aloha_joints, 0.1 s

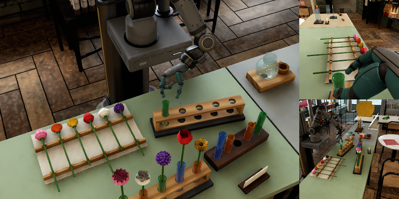R joints 5 19 25 123 111 -72 16, 450 -55 159, 61 -33 -72, -47 -88 1, 20, tips 13 16 105, 13 62 106, 6 36 62. Torso joints 492. Base. Camera 1194 -455 1102, -60 26 -75, 40 92 0
[0.093, 0.331, 0.439, 2.149, 1.929, -1.256, 0.284, 0.25, 0.013, 0.016, 0.105, 0.013, 0.062, 0.106, 0.006, 0.036, 0.062, 0.492, 0.000, 0.000, 0.000]

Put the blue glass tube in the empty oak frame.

[0.075, 0.369, 0.448, 2.030, 1.885, -1.244, 0.170, 0.25, 0.013, 0.016, 0.105, 0.013, 0.062, 0.105, 0.006, 0.036, 0.062, 0.492, 0.000, 0.000, 0.000]
